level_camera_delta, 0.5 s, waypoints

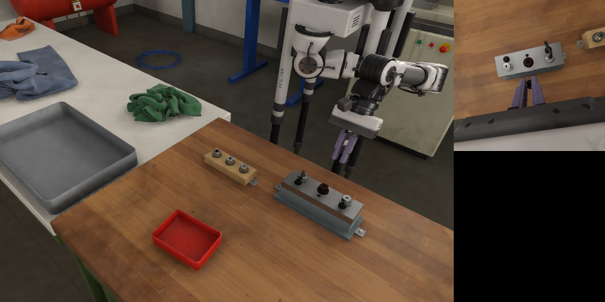R 298 532 644, -26 91 -32, -77 0 64, 10. Base. Camera 679, 1 63 78, 100 -2 0

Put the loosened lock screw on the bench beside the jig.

R513606519500500500490 B500500500
